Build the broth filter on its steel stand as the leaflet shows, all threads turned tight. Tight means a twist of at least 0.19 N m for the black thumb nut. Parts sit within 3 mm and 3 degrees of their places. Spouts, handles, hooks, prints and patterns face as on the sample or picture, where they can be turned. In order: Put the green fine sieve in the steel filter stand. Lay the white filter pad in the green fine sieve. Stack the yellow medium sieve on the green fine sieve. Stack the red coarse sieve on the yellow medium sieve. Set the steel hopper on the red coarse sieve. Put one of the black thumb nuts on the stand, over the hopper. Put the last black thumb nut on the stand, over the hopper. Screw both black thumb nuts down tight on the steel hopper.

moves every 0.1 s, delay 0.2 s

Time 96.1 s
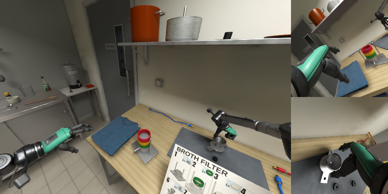C528 R634641368500600500600500505087t515497624i524597625m506601625r490540566l479540559e604553291 L425599332541575553454567441096t515512623i524395624m506394625r490460566l479461560e417607220

R499511500
R500506499
hold
hold
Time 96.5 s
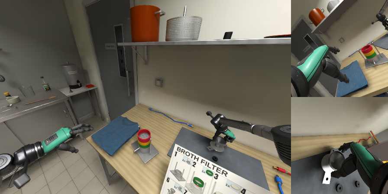C528 R634646368499600500600500505084t515497624i524596625m506597625r490540566l479540559e602556292 L425599332541575553454567441096t515512623i524395624m506394625r490460566l479461560e417607220

Rt500505500i500496500m500497500
Rt500507500i500494500m500494500
Rt500507500i500494500
Rt500506500i500494500m501495500
Rt500506500i500494500m501495500
Rt500502500i500494500m500495500
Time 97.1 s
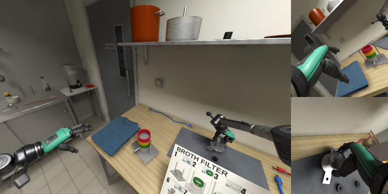C528 R634646368500600500600500505071t515504624i524590625m506591625r490540566l479540559e602556292 L425599332541575553454567441096t515512623i524395624m506394625r490460566l479461560e417607220

Ri500499500m500495500
Rm500495500
Rt500503500i500499500m500500501
Rt500516500i499492500m500495500r500500499l500500499
Rt501530497i499485500m500488498r500500497l500500497
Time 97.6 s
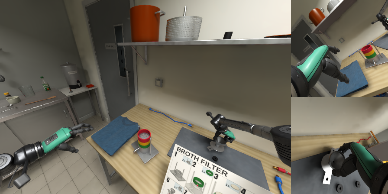C528 R634646368500600500600500505066t515506624i524587625m506586626r490540566l479540559e602556292 L425599332541575553454567441096t515512623i524395624m506394625r490460566l479461560e417607220

Rt502539493i498480498m499482496
Rr500500497l501500498
Ri498479498m499481496r500500497l501501498
R500499500i499479498m500482496l500501498
Rr500500497l500500498
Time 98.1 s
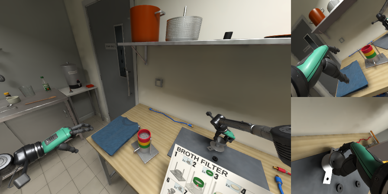C528 R634646368500600500600500505062t515508624i523586625m506585625r490540562l479540556e602556292 L425599332541575553454567441096t515512623i524395624m506394625r490460566l479461560e417607220

Rl500500498
R500498500r500501497l500501498
R499496500
R498485500
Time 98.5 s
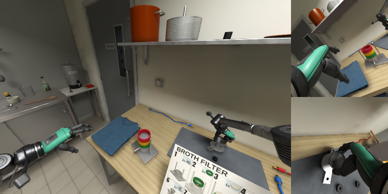C528 R634646368499600500600501505062t515508625i524586625m506585625r490540559l479541553e602556292 L425599332541575553454567441096t515512623i524395624m506394625r490460566l479461560e417607220

R495472500t503538492r500501499l500501498
R487463500500496499500
R477461499500491500500e517476488
R468468499500486500500r499501499e515480488
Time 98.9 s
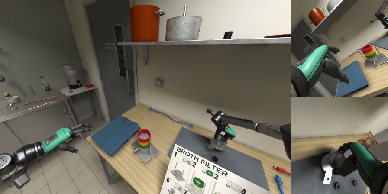C528 R631637368500600500600500508062t515508625i524586625m506585625r490541557l478542551e606551289 L425599332541575552454567441096t515512623i524395624m506394625r490460566l479461560e416607220

R462478500500483500500e511487490
R457485501500481500500e507493494
R455485501500481500500e505493495
R455485500500481500500e503492497
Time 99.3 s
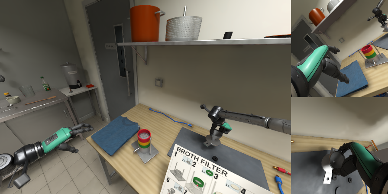C528 R616627369500600500595500531062t515508625i524586625m506585625r490542556l478542551e611544285 L425599332541575553454567441096t515512623i524395624m506394625r490460566l479461560e417607220

R455486500500481500500
R455486500500481501500
R454487500500481501500
R454487500500481500500
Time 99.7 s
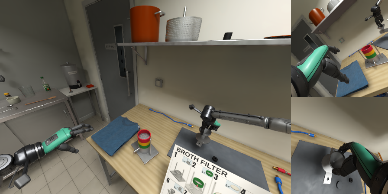C528 R596623369500600500582500557062t515508625i524586625m506585625r490542556l478542551e612542284 L425600332541575553454567441096t515512623i524395624m506394625r490460566l479461560e417607220

R455486500500481500500
R455486500500481500500e495493507
R454486500500481500500
R454486500500482500500
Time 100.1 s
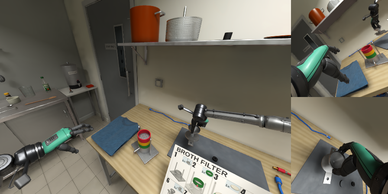C528 R577618369500600500563500578062t515508625i524586625m506585625r490542556l478542551e611540286 L425600332541575553454567441096t515512623i524395624m506394625r490460566l479461560e417607220

R454485500500482501500
R455486500500481500500t504538492r500501499
R455486500500481500500e490495511
R455486500500481500500e487494512
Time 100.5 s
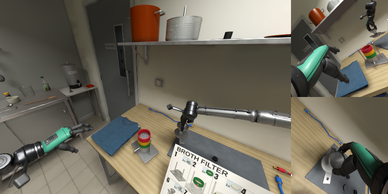C528 R557612369500600500539500592062t515508625i524586625m506585625r490542556l478542551e607539290 L425599332541575553454567441096t515512623i524395624m506394625r490460566l479461560e417607220

R455486500500481501500e487493511
R455487500501481501500e484494513
R455487500501482500500e483494513
R455485500500482500500
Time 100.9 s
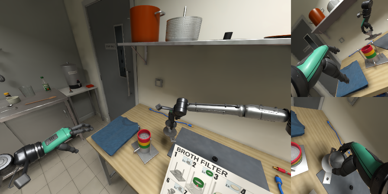C528 R538608370500600500511500599062t516508625i524586625m506585625r490543556l478542550e601536295 L425600332541575552454567441096t515512623i524395624m506394625r490460566l479461560e417607220

R456486500500481500500
R455486500500481501500
R456486500500482501500e479495512
R458486500501482500500e477494512
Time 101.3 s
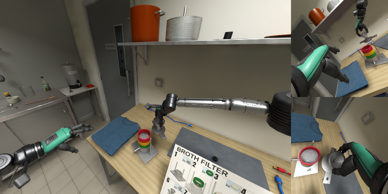C528 R518603370500600499483501599062t516508625i524586625m506585625r490543556l478542550e593535301 L425599332541575553454567441096t515512623i524395624m506394625r490460566l479461560e417607220

R462488500501484500500e479495510
R474495499500489501500
R486499499500494501500
R495502499500497500500
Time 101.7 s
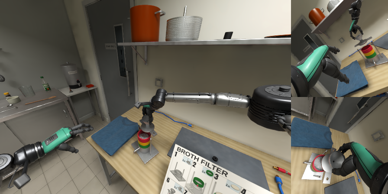C528 R503599371500600499461501592062t516508625i524586625m506585625r490543556l478542550e584533305 L425600332541575553454567441096t515512623i524395624m506394625r490460566l479461560e417607220

R498500500
hold
R499497499
hold
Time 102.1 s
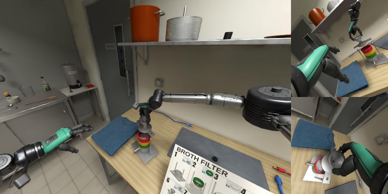C528 R501600371500600499459501591062t516508625i524586625m506585625r490543556l478542550e582534306 L425600332541575553454567441096t515512623i524395624m506394625r490460566l479461560e417607220

hold
hold
hold
hold
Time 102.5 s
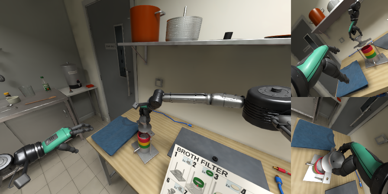C528 R501600371500600499459501591062t516508625i524586625m506585625r490543556l478542550e583534306 L425600332541575553454567441096t515512623i524395624m506394625r490460566l479461560e417607220

hold
hold
R501497499
hold
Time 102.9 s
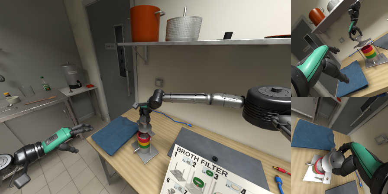C528 R501600371500600499459501591062t516508625i524586625m506585625r490543556l478542550e583534306 L425600332541575553454567441096t515512623i524395624m506394625r490460566l479461560e417607220

hold
R500498499
R499500497500500501500
R498505493498499501500
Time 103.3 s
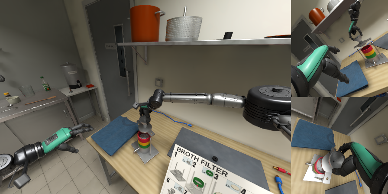C528 R501600371500600499459501591062t516508625i524586625m506585625r490543556l478542550e583534306 L425600332541575553454567441096t515512623i524395624m506394625r490460566l479461560e417607220

R498507492498498501500t502538492
R498506495
R500505498
R500505499
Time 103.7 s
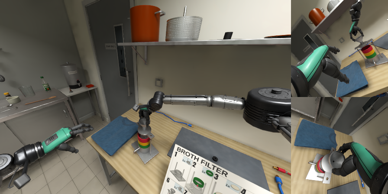C528 R500603368499600497457502590062t516508625i524586625m506585625r490543556l478542550e583536305 L425600332541575553454567441096t515512623i524395624m506394625r490460566l479461560e417607220

R500504500
R500502500
R500501499
R500501499
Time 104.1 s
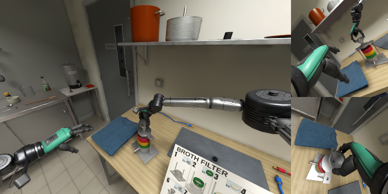C528 R500606368499600497457502590062t516508625i524586625m506585625r490543556l478542550e583537306 L425600332541575553454567441096t515512623i524395624m506394625r490460566l479461560e417607220

hold
hold
hold
hold
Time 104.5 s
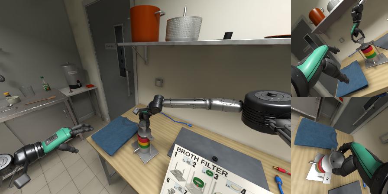C528 R500607368499600497457502590062t516508625i524586625m506585625r490543556l478542550e583537306 L425600332541575553454567441096t515512623i524395624m506394625r490460566l479461560e417607220

R500501499
R500503499
R501504499
R501502500
R500500500
R498498500
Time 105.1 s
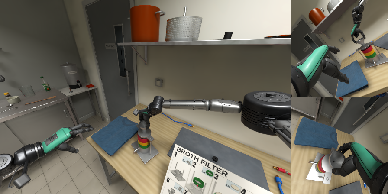C528 R500609368499600497457502590062t516508625i524586625m506585625r490543556l478542550e583539306 L425600332541575553454567441096t515512623i524395624m506394625r490460566l479461560e417607220

R498499499
R499499498t501537492
R501499497
R503499498
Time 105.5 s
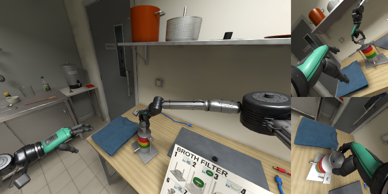C528 R500609368499600497457502590062t516508625i524586625m506585625r490543556l478542550e582539306 L425600332541575553454567441096t515512623i524395624m506394625r490460566l479461560e417607220

R502500500
R501500501
R500501500
hold
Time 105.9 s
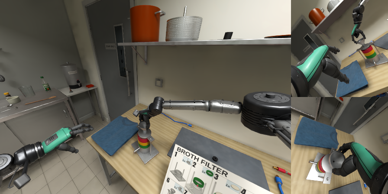C528 R500609368499600497457502590062t515508624i524586625m506585625r490543556l478542550e583539306 L425600332541575553454567441096t515512623i524395624m506394625r490460566l479461560e417607220

R500503500
hold
hold
R500504499
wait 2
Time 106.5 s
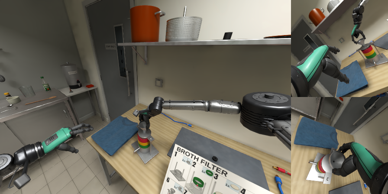C528 R500609368499600498457502590062t515508624i524586625m506585625r490543556l478542550e583539306 L425600332541575553454567441096t515512623i524395624m506394625r490460566l479461560e417607220

hold
R501501500
R501499500
R500498500
R500496499
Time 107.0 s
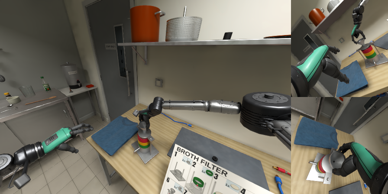C528 R500609368499600497457502590062t515508624i524586625m506585625r490543556l478542550e583539306 L425600332541575553454567441096t515512623i524395624m506394625r490460566l479461560e417607220

Re500496501
R499498499
R499498498
R501498498
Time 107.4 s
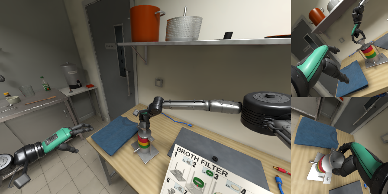C528 R500609368499600497457502590062t515508624i524586625m506585625r490543556l478542550e583538306 L425600332541575553454567441096t515512623i524395624m506394625r490460566l479461560e417607220

R502498500
R502499501
R501499501
R500499501
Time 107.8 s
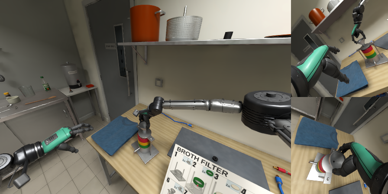C528 R500609368499600497457502590062t515508624i524586625m506585625r490543556l478542550e583538306 L425599332541575553454567441096t515512623i524395624m506394625r490460566l479461560e417607220

R499499501
hold
R499499500
R499499498t503537492i497479498
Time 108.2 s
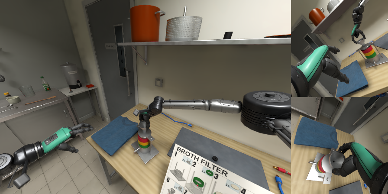C528 R500609368499600497457502590062t515508624i524586625m506585625r490543556l478542550e582538306 L425599332541575553454567441096t515512623i524395624m506394625r490460566l479461560e417607220

hold
R500500498
R501500499
R501501500
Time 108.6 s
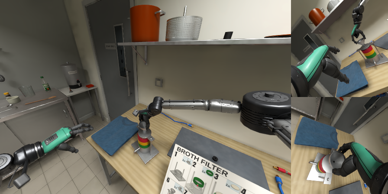C528 R500609368499600497457502590062t515508624i523586625m506585625r490543556l478542550e582538306 L425599332541575553454567441096t515512623i524395624m506394625r490460566l479461560e417607220

R501501501
R501501501
hold
R502501501
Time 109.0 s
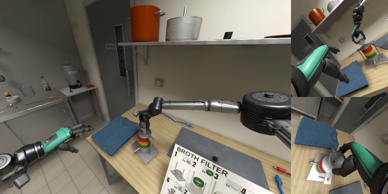C528 R500610368499600497457502590062t516508624i523586625m506585625r490543556l478542550e583539306 L425599332541574553454567441096t515512623i524395624m506394625r490460566l479461560e417607220

hold
hold
hold
R499497499
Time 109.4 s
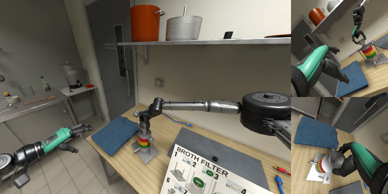C528 R500611368499600497457502590062t516508624i523586625m506585625r490543556l478542550e582539306 L425599332541575552454567441096t515512623i524395624m506394625r490460566l479461560e417607220

hold
hold
hold
R499498499t501538492i499479498
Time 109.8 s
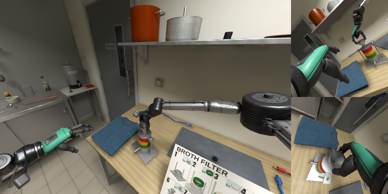C528 R500611368499600497457502590062t516508624i523586625m506585625r490543556l478542550e582539306 L425599332541575553454567441096t515512623i524395624m506394625r490460566l479461560e417607220

hold
hold
hold
R500499500t501519499i499489500m500491499
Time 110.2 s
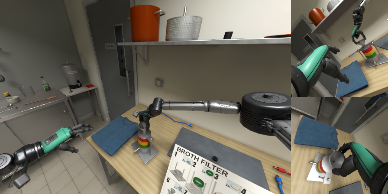C528 R500611368499600497457502590062t515508624i523586625m506585625r490543556l478542550e582539306 L425599332541575553454567441096t515512623i524395624m506394625r490460566l479461560e417607220

Rt501500500i499500500m500499500
R500498499t500499500i500501500m500501500
Rt500499500i500502500m500502500
Rt500499500i500502500m500502500
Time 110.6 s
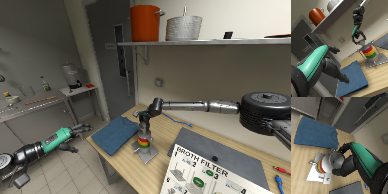C528 R500611368499600497457502590066t515505624i523588625m506586626r490543556l478542550e582539306 L425599332541575553454567441096t515512623i524395624m506394625r490460566l479461560e417607220

Rt500499500i500503500m500503500
Rt500492500i500508500m500508500r500499504l500498503
Rt500490500i500511500m500511500l500499503
Rt500493500i501507500m500507500r500498507l501498505
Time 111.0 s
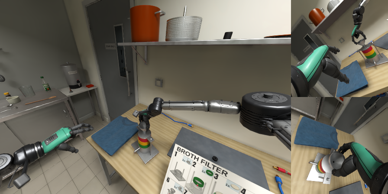C528 R500610368499600498457502590074t515502624i523592626m506591626r490542557l478542551e582539306 L425599332541575553454567441096t515512623i524395624m506394625r490460566l479461560e417607220

Rt500498500i501501500l500499503
Ri500497500r500501503
R500499500t500501500i500498500r500500502l500500502
R500496500r500500502
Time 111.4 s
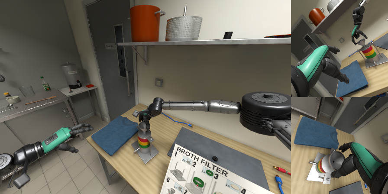C528 R500610368499600497457502590087t515495624i524598626m506598626r490541563l478540556e582539306 L425599332541575553454567441096t515512623i524395624m506394625r490460566l479461560e417607220

R500490500
R501487500r500499501l501500502
R501487500r500499501
R500490499
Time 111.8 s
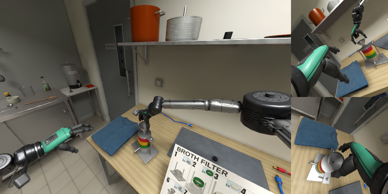C528 R500607368499600498457502590086t515496624i524597626m506598626r490541565l478540558e583538306 L425599332541575553454567441096t515512623i524395624m506394625r490460566l479461560e417607220

Rl500499501
hold
hold
hold
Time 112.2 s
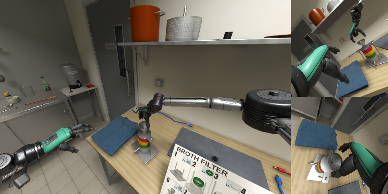C528 R500605368499600497457502590086t515496624i524597626m506598626r490540566l478539560e583537306 L425599332541575553454567441096t515512623i524395624m506394625r490460566l479461560e417607220

hold
R501500501
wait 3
R505489498500501500500t500506500i500496500m500495500e504492498
R510480496499503499500t500511500i500490500m500489500e509486495
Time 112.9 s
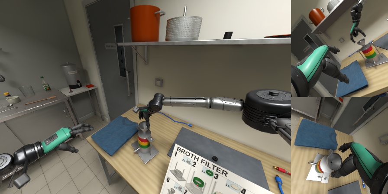C528 R500605368499600497457502590086t515496624i524597626m506598626r490540566l478539560e583537306 L425599332541575553454567441096t515512623i524395624m506394625r490460566l479461560e417607220

R520486493499509498500t500511500i500489500m500489500
R529501489498515498500t500511500i500490500m500488500
R535508487497518497500t500511500i500489500m500488500
R538512486497519496500t500499500i500501500m500499500
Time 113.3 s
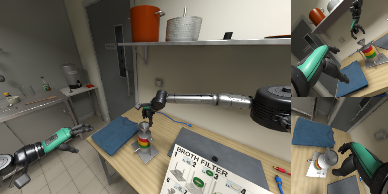C528 R508600365500600496469504595061t515509625i524585626m506585626r490540566l478539560e589533303 L425600332541575553454567441096t515512623i524395624m506394625r490460566l479461560e417607220

R538514486497519496500t501509499i500496499m500496499r500500499l501501499
R538514486497518497500t500501500m500497500r500501500l501500500e517500489
R539514486498518497500t500504500i500495500m500495500
R539513486498519496500t500506499i500497500m500497499
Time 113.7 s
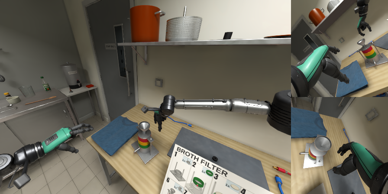C528 R525606359503600492497509600046t515517624i524579625m506578625r490540566l479539559e597534298 L425600332541575553454567441096t515512623i524395624m506394625r490460566l479461560e417607220

R539514485497519496500t501520496i499491499m500491497r500500498l500500498
R539514486497518496500t500502500i500498500m500498500r500499500l500501500
R539514486497518496500t499494501m500503501r500500501l500500501e512503489
R539514486497519497500t499490502r500500501l500500501e513502488
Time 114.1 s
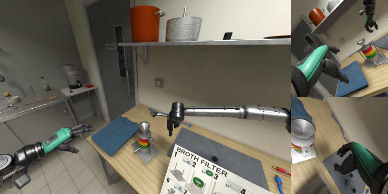C528 R542612353506599487526511596028t516528623i523572625m506571624r490540565l479539559e604537293 L425600332541575553454567441096t515512623i524395624m506394625r490460566l479461560e417607220

R539514486497519497500e511504489
R539512486497519496500i500501500
R540513486497518496500
R540515486498518496500
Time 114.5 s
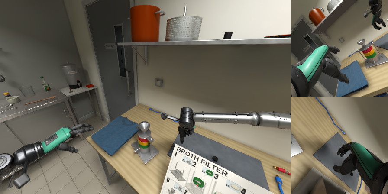C528 R559617346506598482552512584042t515518625i524575625m506576625r490540566l479539560e609538288 L425599332541575553454567441096t515512623i524395624m506394625r490460566l479461560e417607220

R539514486498519496500
R539513486497519497500
R539513486497519497500
R540514486498519496500
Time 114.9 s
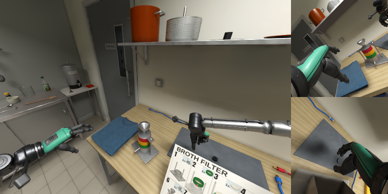C528 R576624340505597477574512566042t515518625i524575625m506576625r490540566l479539560e614540282 L425600332541575553454567441096t515512623i524395624m506394625r490460566l479461560e417607220

R539514486498518496500e507502490
R540513486498518497500e505501492
R539513487498519497500
R539513486497519497500
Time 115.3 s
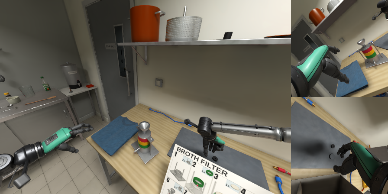C528 R593629333503596473590509543042t515518625i524575625m506576625r490540566l479539560e617541277 L425599332541575553454567441096t515512623i524395624m506394625r490460566l479461560e417607220

R540514485497519497500
R540514486498518496500
R540514486498518496500
R539514486497519497500
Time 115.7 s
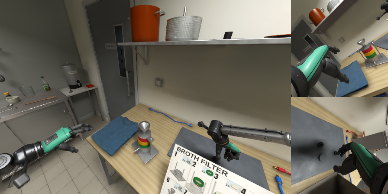C528 R610635327499595469599506515042t515518625i524575625m506576625r490540566l479539560e619543273 L425599332541575553454567441096t515512623i524395624m506394625r490460566l479461560e417607220

R536515487498519497500
R532519489498517496500
R525528491498512497500
R518534494499507499500e490509514
